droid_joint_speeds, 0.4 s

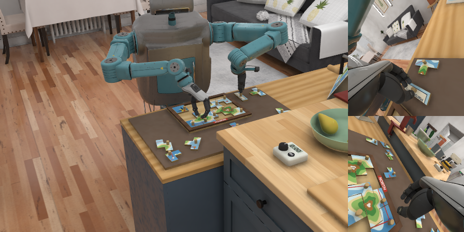R joints 104 20 -84 91 68 -64 34, 602 12 89, 0 0 -100, 77 64 0, 19, tips 15 30 124, 23 64 125, 7 63 125. L joints 116 53 -105 120 119 -107 -132, 368 272 60, 0 0 -100, 94 -34 0, 17, tips 15 -31 124, 24 -63 125, 7 -63 125. Torso joints 153. Base. Camera 2191 -370 968, -87 15 -48, 20 98 -6

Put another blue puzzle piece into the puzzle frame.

[0.00, 0.00, 0.00, 0.00, 0.00, 0.00, 0.00, 0.80, 0.000, 0.000, 0.000, 0.000, 0.000, 0.000, 0.000, 0.000, 0.000, -0.14, -0.01, -0.04, -0.02, -0.15, 0.09, -0.03, 0.84, -0.002, -0.003, 0.000, 0.000, 0.004, 0.000, 0.000, 0.008, 0.000, 0.000, 0.000, 0.000, 0.000]
